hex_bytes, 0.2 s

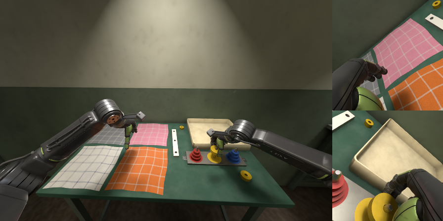R 262 436 433, -1 100 0, 4 0 100, 48, tips 15 14 125, 24 77 126, 6 77 125, -10 43 56, -22 42 51. L -170 356 427, 0 100 0, -4 0 -100, 96, tips 15 12 123, 21 -106 124, 4 -106 125, -13 -107 122, -28 -104 102. Base. Camera 1309, 0 44 90, 100 0 0

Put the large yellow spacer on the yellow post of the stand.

80280083F800800800A6A800800800800800800800800800800800800800800800800800800800800800000800800800800800800800800800800800800800800800800800800
